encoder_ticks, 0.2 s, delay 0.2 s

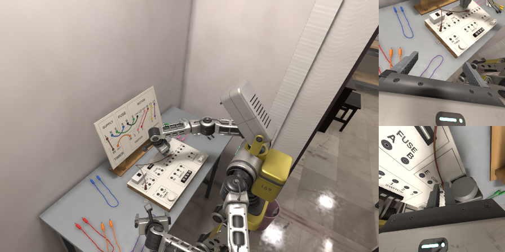R joints 82 -16 -97 28 81 -100 -26, 518 -2 925, -12 -34 -93, 94 -33 0, 12. L joints 90 119 -101 117 133 -55 -71, 309 399 1019, 49 -59 -64, -77 -64 0, 110. Torso joints 452. Base. Camera 10 828 1960, 32 -71 -63, -86 -49 12
2981,1861,948,2369,2971,911,1755,12,3071,3401,902,3374,3559,1422,1235,110,452,0,0,2048

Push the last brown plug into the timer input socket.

2973,1853,946,2351,2967,919,1749,12,3071,3401,902,3374,3559,1422,1235,110,452,0,0,2048
